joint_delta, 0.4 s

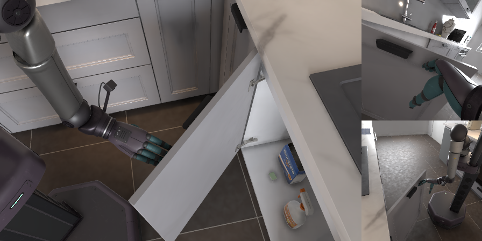R joints -82 64 6 117 -110 68 -159, 249 393 790, 37 35 -86, 93 -6 37, 96, tips 15 -12 123, 21 106 124, 4 107 126, -12 107 121, -28 104 102. Torso joints 703. Camera 544 177 1521, -34 37 -87, 82 56 -8

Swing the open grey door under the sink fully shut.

R582517395457354429455500t500500500m500500500r500500500
